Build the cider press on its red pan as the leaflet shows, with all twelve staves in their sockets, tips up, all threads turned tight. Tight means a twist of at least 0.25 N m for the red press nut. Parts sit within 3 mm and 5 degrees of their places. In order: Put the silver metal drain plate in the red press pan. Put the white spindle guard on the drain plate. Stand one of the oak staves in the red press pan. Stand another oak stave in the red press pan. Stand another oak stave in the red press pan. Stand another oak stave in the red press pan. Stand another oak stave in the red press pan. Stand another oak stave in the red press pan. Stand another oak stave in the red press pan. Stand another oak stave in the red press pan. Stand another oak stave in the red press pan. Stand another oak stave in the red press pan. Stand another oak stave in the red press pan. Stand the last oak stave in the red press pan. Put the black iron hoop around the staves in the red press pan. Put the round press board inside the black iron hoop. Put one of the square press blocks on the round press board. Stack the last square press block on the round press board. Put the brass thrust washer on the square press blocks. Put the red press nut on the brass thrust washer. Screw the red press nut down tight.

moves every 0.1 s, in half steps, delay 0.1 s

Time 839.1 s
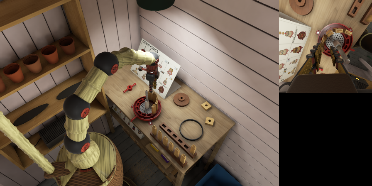C553 R509809493500600500463500407028e454681427

R566502389500516500500
R570502386498516499500
R567502387498516499500
R569502387498516499500
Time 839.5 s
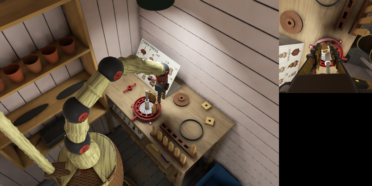C553 R523810471499600500453500412028e459678416

R569504387499516497500
R570504386499516497500
R569502387498516499500
R570502386498516499500
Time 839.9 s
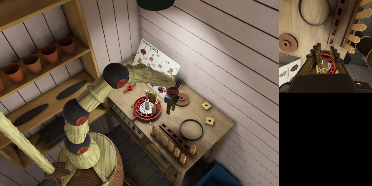C553 R536812448500600501443500418028e465678406

R569504387498516499500
R570504386499516497500
R569502387499516497500
R569502387499516497500
